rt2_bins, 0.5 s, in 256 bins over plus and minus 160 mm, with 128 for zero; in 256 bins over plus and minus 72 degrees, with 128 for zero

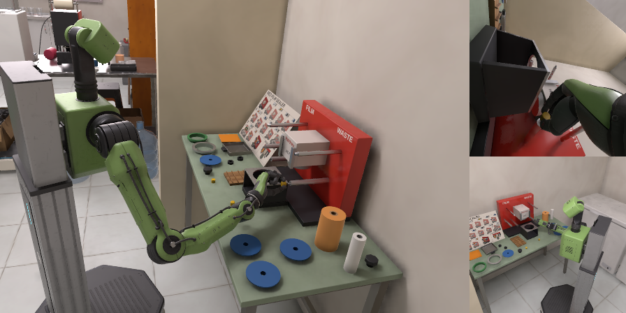R 605 -364 126, 95 -29 -14, 31 74 59, 10, tips 15 33 124, 24 59 125, 6 57 125, -10 43 56. Base. Camera -265 -1085 775, 59 68 -44, 78 -62 8

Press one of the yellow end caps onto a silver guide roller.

0 138 125 129 136 125 128 255 128 128 128 128 128 128 128 128 128 128 128 128 128 128 128
